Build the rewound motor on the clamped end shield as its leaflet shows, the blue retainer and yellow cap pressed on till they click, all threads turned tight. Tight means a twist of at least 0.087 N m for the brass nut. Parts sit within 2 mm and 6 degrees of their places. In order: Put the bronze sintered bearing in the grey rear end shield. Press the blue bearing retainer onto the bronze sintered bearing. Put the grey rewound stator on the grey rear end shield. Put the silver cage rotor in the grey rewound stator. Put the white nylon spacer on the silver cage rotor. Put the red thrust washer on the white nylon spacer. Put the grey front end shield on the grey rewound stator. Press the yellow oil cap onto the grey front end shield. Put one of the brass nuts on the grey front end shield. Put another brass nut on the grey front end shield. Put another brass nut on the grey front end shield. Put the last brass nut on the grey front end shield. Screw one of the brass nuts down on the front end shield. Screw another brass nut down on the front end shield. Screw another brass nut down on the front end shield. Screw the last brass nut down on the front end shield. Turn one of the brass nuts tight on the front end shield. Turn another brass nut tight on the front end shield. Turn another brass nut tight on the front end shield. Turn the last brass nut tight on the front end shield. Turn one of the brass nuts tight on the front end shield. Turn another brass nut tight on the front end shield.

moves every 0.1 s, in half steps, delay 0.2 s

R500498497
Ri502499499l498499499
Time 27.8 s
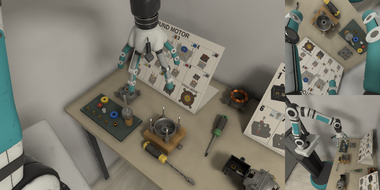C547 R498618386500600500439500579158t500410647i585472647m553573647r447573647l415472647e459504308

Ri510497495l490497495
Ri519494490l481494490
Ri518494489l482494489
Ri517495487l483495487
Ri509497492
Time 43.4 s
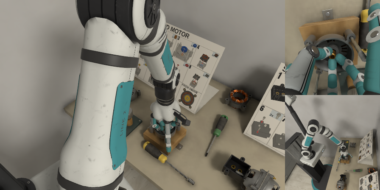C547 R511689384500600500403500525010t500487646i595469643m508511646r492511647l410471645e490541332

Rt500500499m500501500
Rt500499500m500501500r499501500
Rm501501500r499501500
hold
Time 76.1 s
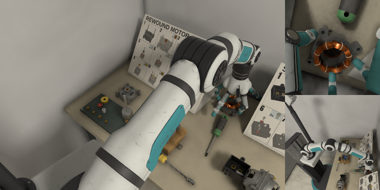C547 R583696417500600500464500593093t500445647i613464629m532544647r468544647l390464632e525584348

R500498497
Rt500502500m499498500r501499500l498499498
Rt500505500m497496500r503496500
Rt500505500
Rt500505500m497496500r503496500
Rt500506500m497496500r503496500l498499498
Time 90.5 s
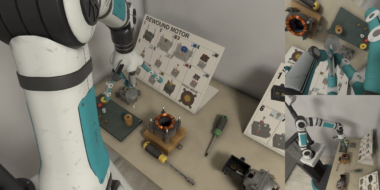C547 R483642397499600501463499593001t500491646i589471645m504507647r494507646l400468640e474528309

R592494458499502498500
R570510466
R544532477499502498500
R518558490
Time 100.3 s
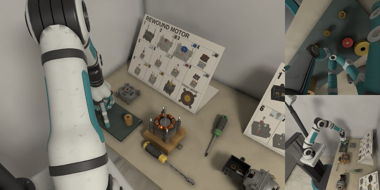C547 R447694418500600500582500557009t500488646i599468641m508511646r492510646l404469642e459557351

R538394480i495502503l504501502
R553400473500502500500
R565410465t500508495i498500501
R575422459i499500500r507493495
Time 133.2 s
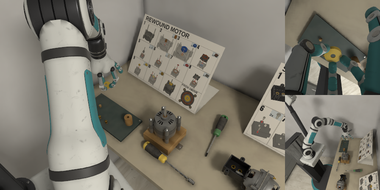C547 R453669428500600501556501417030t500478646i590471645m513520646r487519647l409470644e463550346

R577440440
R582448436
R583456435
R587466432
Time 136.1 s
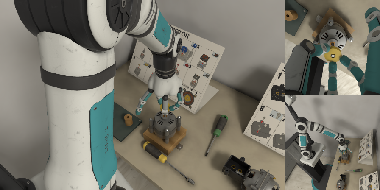C547 R510658384500600500554500416030t500478647i590471645m513520646r487519647l410471645e482529311

R499540498
R500538497
R500528497
R500518497
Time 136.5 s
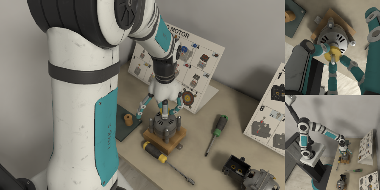C547 R510664384500600500554500416030t500478647i590471645m513520646r487519647l410471645e484531316

hold
R499502496
hold
hold
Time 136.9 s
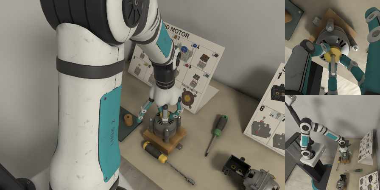C547 R510669384500600500554500416030t500478647i590471645m513520646r487519646l410471645e485532318

hold
hold
Rt500503499m499498499r502498499
Rt500499500m500499500r500499500
Rm500501500r500501500
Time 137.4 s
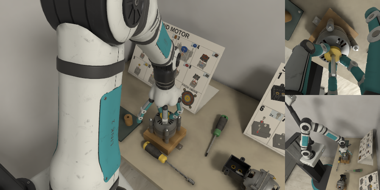C547 R510669384500600500554500416030t500478647i590471645m513520646r487519647l410471645e485532319

Rm500501500r499501500
Rt500499500m501501500
Rm501501500r499501500
Rt500496500m502503500r498503500
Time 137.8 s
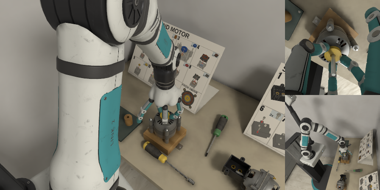C547 R510669384500600500554500416033t500476647i590471645m514521647r486520647l410471645e485532319

Rt500495500i508497496m502503500l492498496
Ri515495491m502502500l487496493
Rt500499499i517494489m501500500l487496492
R500494497i512496491l488496491
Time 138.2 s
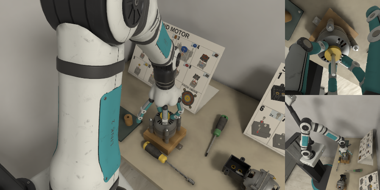C547 R510669384500600500554500416040t500472647i594470643m516523646r484522647l406470643e485532319

R500486497i509497493l489496492
R503484497t500504500i506498494m498497500r502496500l491497493
Rt500507500m496495500r505493499
R500496497t500510500m495492500r506491499
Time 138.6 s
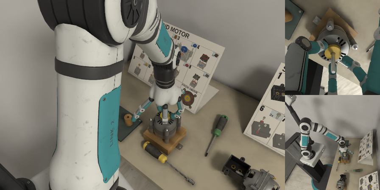C547 R510668384500600500554500416041t500472646i610464632m517523646r484523647l391464632e485532318

Rt500505500m496494500r504495500
Rt500505500m497496500r503496500
Rt500501500m499499500r501499500
Rt500504498i503499497m498497498r502497498l501500501
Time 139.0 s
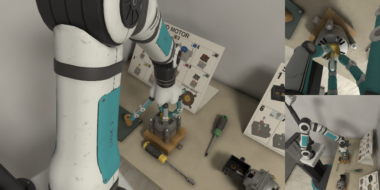C547 R511667384500600500554500416023t500481646i609465633m512516647r489515647l387463629e484532317

Rt500501500i504498496m499499500r501499500l500500499
R499500498t500501500m499499500r501499500
R499504498t500503499i502499498m498497499r502497499l501501501
R500508497t500506497i498501502m497495497r503495497l504501503
R500510497t500499500i504499497m500500501r500501500l497499497
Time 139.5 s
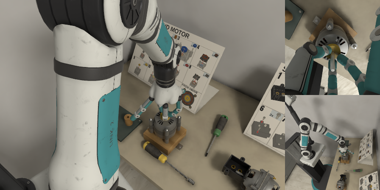C547 R511667384500600500554500416017t500484646i609464632m510514646r491513646l390464632e484532317

R500508497t500501500i503499497m499499500r501500500l496499496
R500508497t500502499i499500500m499498499r501499499l498499498
R500510497i495502504l503501502
Ri495502504l504501503
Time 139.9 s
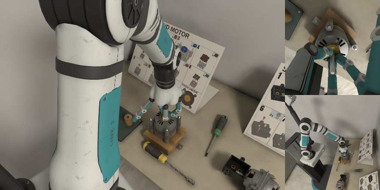C547 R511669384500600500554500416009t500488644i609464633m508511645r493510644l393465634e485532318

Ri497501502r501499500l503501502
Ri499500501l501500501
hold
R497504497i501500499
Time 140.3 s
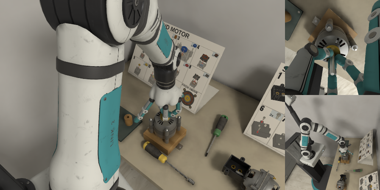C547 R511669384500600500554500416007t500489643i599468640m507510644r493509644l401468640e485532319

R497498497m499500500r500501500l499500499
R500494497t500499500m500501500
R500488497i503499498m499500500
R500472497
R500452497t500498501i507498495m501501501r499501501l493498495
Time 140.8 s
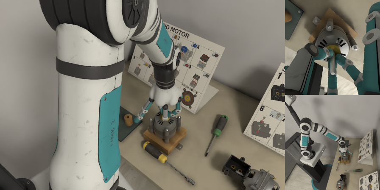C547 R511669384500600500554500416008t500489643i596469643m507510644r493510644l402468642e485532318

R499436496t500496502i509497493m502503502r498503502
R499428496t500496503i512496490r498504502l487496490
R488438502500496500500t500497502i515495488m502503502r498503502l485495487
R469460507500486500500
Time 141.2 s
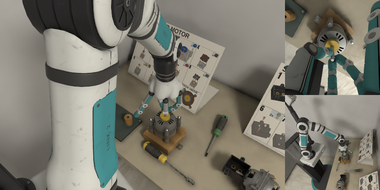C547 R511659384500600500554500416011t500486644i599468640m508511645r492511645l401468641e482529312

R443480516498474501500l491497492
R417492524498460501500i504499496
R401504527500452500500l496499496
R395514526500450500500l499499499
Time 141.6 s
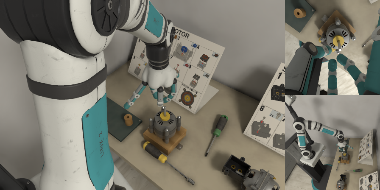C547 R504650386500600500563500422018t500483646i612464630m510514647r490514646l391465632e479527307

R397524525501452502500
R399534525501452502500i503499497
R403544527501454502500
R408554526501456502500
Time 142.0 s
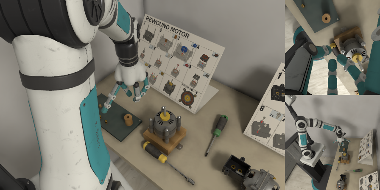C547 R481653393501600500587499451018t500483646i611464631m510514647r490514647l387463629e474529312

R418566523501460502500i502499498
R428578520501466502500
R443590516501472502500
R459596510501480502500
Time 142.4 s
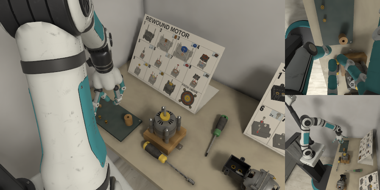C547 R461665399501600500598499482018t500483646i612464630m510514647r490514647l387463629e467534324

R475588505501488502500
R488570502501494502500
R497544500
R500518497
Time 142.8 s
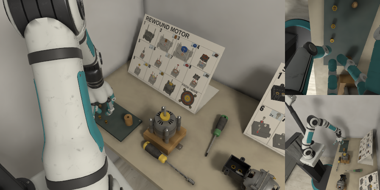C547 R451685402501600500600499498018t500483646i613463629m510514647r490514647l387463629e462543338

hold
hold
hold
R500520500
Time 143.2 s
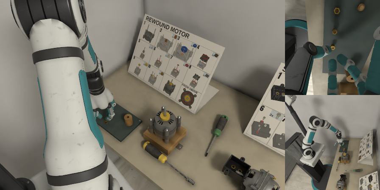C547 R450691402500600500600500499018t500483646i613463629m510514647r490514647l387463629e461546342

R502540499
R502540499
R502528499
R500514497
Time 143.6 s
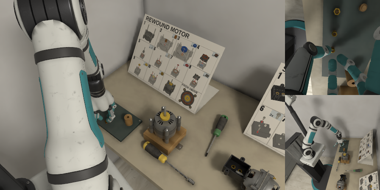C547 R450696402500600500600500499018t500483646i613463629m510514647r490514647l387463629e460549344

hold
hold
Rt500501500m499499500r501499500
Rt500504500m497496500r503496500
hold
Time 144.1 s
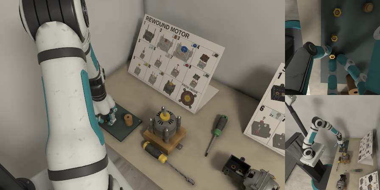C547 R450700403500600500600500499018t500483646i613463629m510514647r490514647l387463629e460552347

Rt500504501m497495500r503496500
Rt500504501m497495500r503496500
Rt500501500m496495500r503495500
Rt500503498i499500501m497497498r502497498
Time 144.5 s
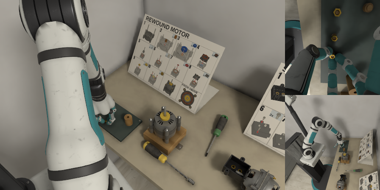C547 R450700403500600500600500499009t500487647i613463629m508510647r492510647l387463629e460552347

Rt500507495i496501503m496495495r504496495l503501503
Ri493502506m497496496r503497496l506502506
Rt500506496i494502505l507503506
Ri494502505l507502506
